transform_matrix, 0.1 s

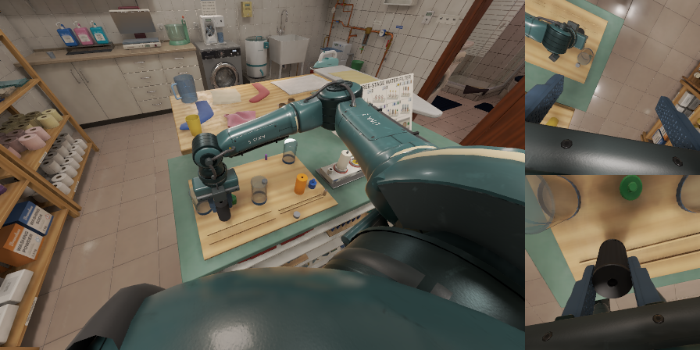R 421 -120 112, 1 1 -100, -22 -98 -1, 37. L 416 29 569, 0 0 -100, 0 100 0, 110. Base. Head -34 46. Camera 96 -45 563, 57 -39 -72, -57 -82 0
right matrix: 0.976 -0.220 0.006 0.421 -0.220 -0.976 0.007 -0.120 0.004 -0.008 -1.000 0.112; gripper: 0.037
left matrix: -1.000 -0.002 0.000 0.416 -0.002 1.000 -0.001 0.029 0.000 -0.001 -1.000 0.569; gripper: 0.110
base: 0.000 0.000 0.000
head: -0.601 0.800

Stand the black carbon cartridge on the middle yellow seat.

right matrix: 0.971 -0.240 0.005 0.418 -0.240 -0.971 0.007 -0.142 0.003 -0.008 -1.000 0.157; gripper: 0.033
left matrix: -1.000 -0.002 0.001 0.416 -0.002 1.000 -0.001 0.028 -0.001 -0.001 -1.000 0.569
head: -0.598 0.797
